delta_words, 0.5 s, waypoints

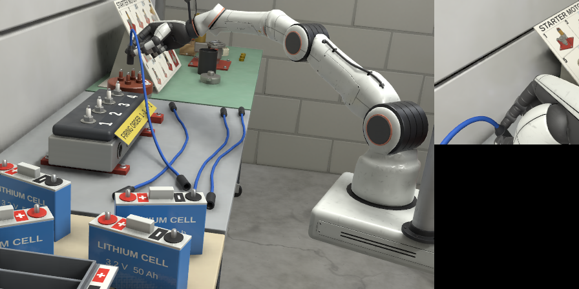R -240 378 1901, -70 53 -48, -55 1 83, 5, tips 20 48 176, 22 85 179, 10 64 89, -14 61 79, -31 60 72. Base. Camera 592, 3 34 94, 100 -9 0

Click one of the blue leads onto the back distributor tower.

R right 0 close 5t505518494i503482494m500500500r499501500l500500500 B500500500
